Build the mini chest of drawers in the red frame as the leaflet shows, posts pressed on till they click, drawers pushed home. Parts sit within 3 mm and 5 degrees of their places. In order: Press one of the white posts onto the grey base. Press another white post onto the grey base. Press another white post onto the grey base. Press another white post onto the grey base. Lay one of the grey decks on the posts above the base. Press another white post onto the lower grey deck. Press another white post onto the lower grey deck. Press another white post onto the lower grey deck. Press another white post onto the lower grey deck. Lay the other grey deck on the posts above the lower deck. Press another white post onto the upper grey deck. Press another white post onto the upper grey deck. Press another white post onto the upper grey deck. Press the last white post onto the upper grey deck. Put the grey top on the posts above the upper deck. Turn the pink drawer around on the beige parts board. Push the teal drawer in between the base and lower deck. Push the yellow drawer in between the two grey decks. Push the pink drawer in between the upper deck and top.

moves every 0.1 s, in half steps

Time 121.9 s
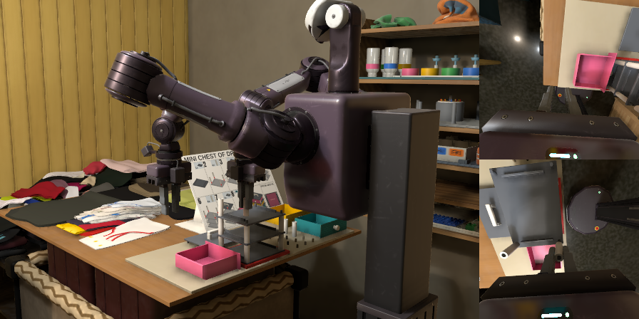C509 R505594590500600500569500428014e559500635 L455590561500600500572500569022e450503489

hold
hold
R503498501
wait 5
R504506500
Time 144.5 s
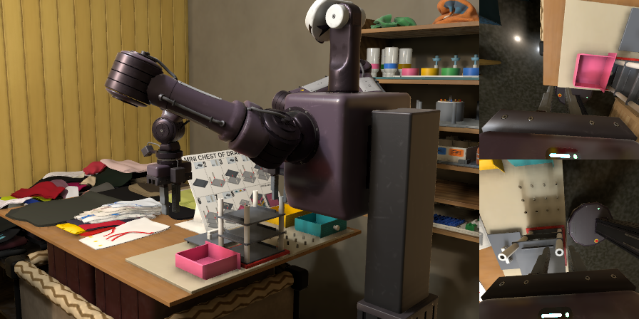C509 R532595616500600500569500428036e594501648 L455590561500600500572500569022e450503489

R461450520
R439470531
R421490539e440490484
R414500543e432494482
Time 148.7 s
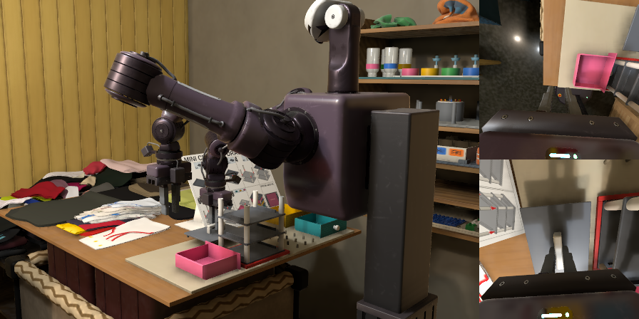C509 R481624642500600500569500428013e549524637 L455590561500600500572500569022e450503489

R504408500
R504398500
R503396498
R503396498e507446484
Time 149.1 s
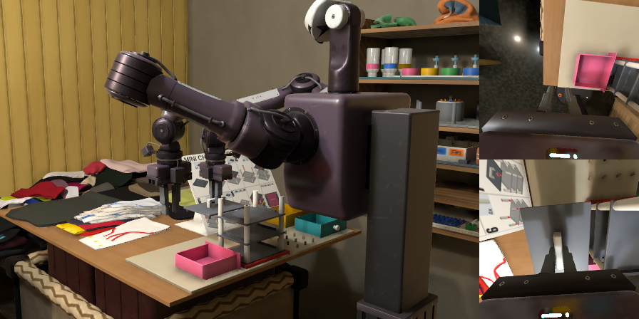C509 R481601642500600500569500428013e553512637 L455590561500600500572500569022e450503489

R504398500e507446480
R509400495e509442476
R518412487e515442478
R536448474e529460497
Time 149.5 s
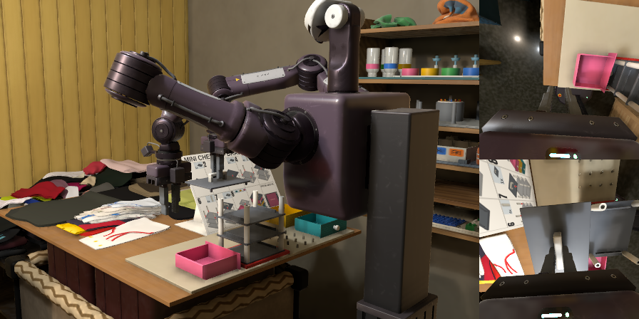C509 R483581640500600500569500428013e557498633 L455590561500600500572500569022e450503489

R550482462e541472511
R561498453500498500500e545476513
R565502449e547484517
R561502451e541494518
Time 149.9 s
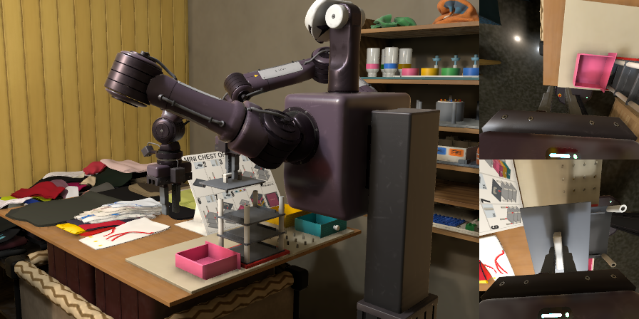C509 R496581630500600501570501429013e568493636 L455590561500600500572500569022e450503489

R554500457e531496514
R539500468e521498509
R525500479
R515500487
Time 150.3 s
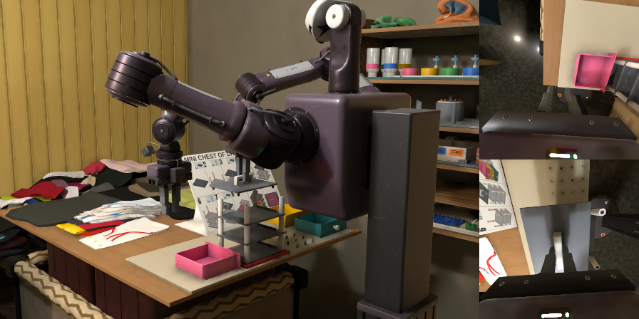C509 R503581623500600500570500429013e574492639 L455590561500600500572500570022e450503489

R510500494
R507498496
R505498497
hold
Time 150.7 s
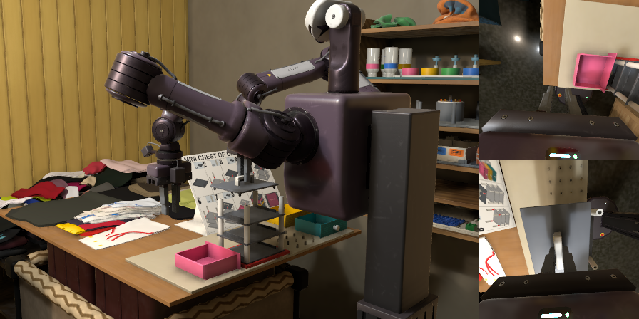C509 R504581622500600500570500429013e575492639 L455590561500600500572500569022e450503489

hold
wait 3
R509500488
R516502477
R522504466498500501500
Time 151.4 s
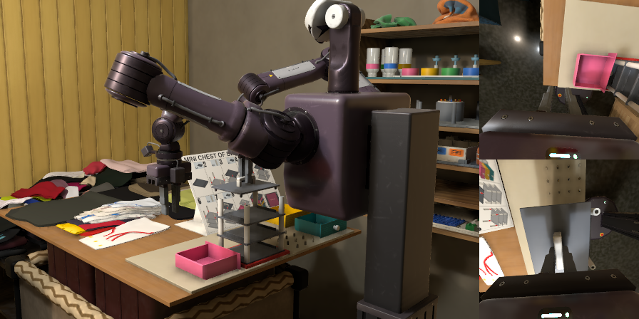C509 R505582620500600500570500429013e575492639 L455590561500600500572500569022e450503489

R524504461
R520508470
R514510480
R506510490
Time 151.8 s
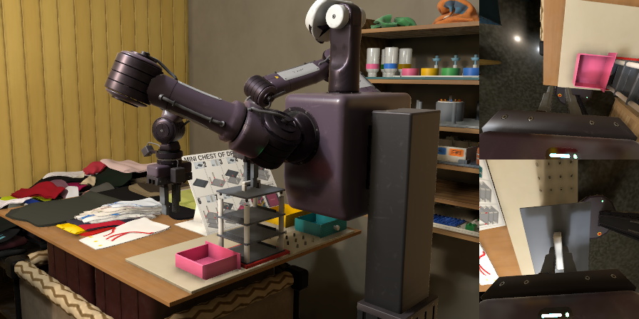C509 R509584613500600500570500429013e576493640 L455590561500600500572500570022e450503489

R502510496
R503510501
R504508500
R504508500
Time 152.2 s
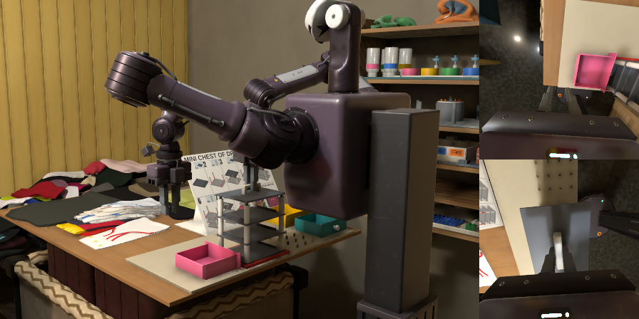C509 R509586613500600499570500428013e575494641 L455590561500600500572500569022e450503489

R504510500
R503510501
R503506501
hold
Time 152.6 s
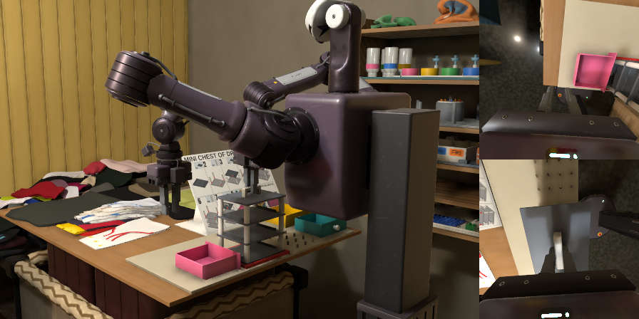C509 R509588613500600500570500428013e574495641 L455590561500600500572500569022e450503489

hold
R503502501
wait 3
R504500500498498501523
hold
R502500499500500500500
